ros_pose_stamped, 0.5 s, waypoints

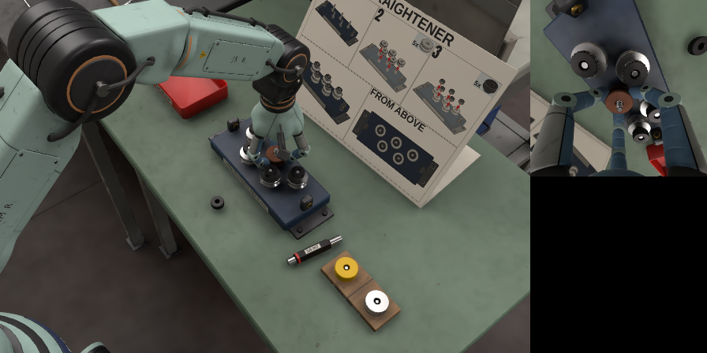R 566 -37 55, 0 0 -100, -33 94 0, 34, tips 0 -25 145, 22 13 146, -22 12 146. Base. Camera 108 -456 876, 41 40 -82, 70 -72 -1
pose: {position: {x: 0.5661, y: -0.0372, z: 0.0548}, orientation: {x: 0.170, y: -0.985, z: 0.001, w: 0.002}}
gripper: {position: 0.0340}
thumb: {thumb_x: 0.0000, thumb_y: -0.0246, thumb_z: 0.1454}
index: {index_x: 0.0224, index_y: 0.0125, index_z: 0.1459}
middle: {middle_x: -0.0215, middle_y: 0.0122, middle_z: 0.1458}
base: {forward: 0.0000, left: 0.0000, turn_left: 0.000}

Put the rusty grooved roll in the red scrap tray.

pose: {position: {x: 0.5668, y: -0.0335, z: 0.0955}, orientation: {x: 0.170, y: -0.985, z: 0.001, w: 0.001}}
gripper: {position: 0.0193}
thumb: {thumb_x: 0.0000, thumb_y: -0.0117, thumb_z: 0.1395}
index: {index_x: 0.0024, index_y: 0.0015, index_z: 0.1360}
middle: {middle_x: -0.0025, middle_y: 0.0012, middle_z: 0.1358}
base: {forward: -0.0001, left: -0.0001, turn_left: 0.000}
